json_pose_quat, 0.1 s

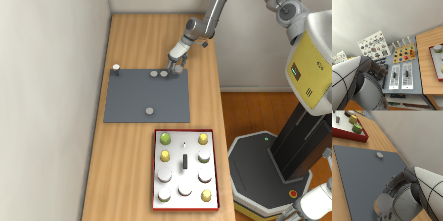R 501 -407 81, 0 0 -100, 93 38 0, 42, tips 13 19 134, 26 77 136, 7 78 135, -11 43 66. L 383 448 362, 0 0 -100, -95 -30 0, 104, tips 9 10 133, 25 -112 135, 6 -113 135, -11 -113 131. Base. Camera 809 595 1268, -13 -54 -83, -97 24 0
{"right": {"position": [0.501, -0.407, 0.081], "rotation": [0.001, 0.557, 0.831, 0.002], "gripper": 0.042, "thumb": [0.013, 0.019, 0.134], "index": [0.026, 0.077, 0.136], "middle": [0.007, 0.078, 0.135], "ring": [-0.011, 0.043, 0.066]}, "left": {"position": [0.383, 0.448, 0.362], "rotation": [0.001, 0.805, -0.593, 0.000], "gripper": 0.104, "thumb": [0.009, 0.010, 0.133], "index": [0.025, -0.112, 0.135], "middle": [0.006, -0.113, 0.135], "ring": [-0.011, -0.113, 0.131]}, "base": [0.000, 0.000, 0.000]}

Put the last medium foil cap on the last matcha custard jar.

{"right": {"position": [0.535, -0.379, 0.117], "rotation": [0.001, 0.550, 0.835, 0.001], "gripper": 0.028, "thumb": [0.014, 0.033, 0.132], "index": [0.025, 0.069, 0.134], "middle": [0.007, 0.072, 0.134], "ring": [-0.011, 0.044, 0.063]}, "left": {"position": [0.384, 0.448, 0.362], "rotation": [0.002, 0.805, -0.593, 0.000]}}
